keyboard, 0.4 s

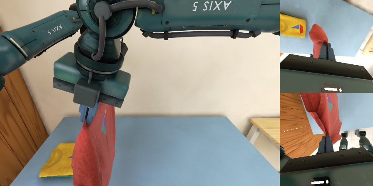R -110 174 222, -36 92 17, 93 36 1, 2. L -126 178 485, 20 97 14, 98 -21 1, 3. Base. Head 0 28. Camera 1443, 0 47 88, 100 0 0

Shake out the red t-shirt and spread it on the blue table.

R> d35 f35 i1 l2 x2 L> d35 f35 w1 i1 l2 x2
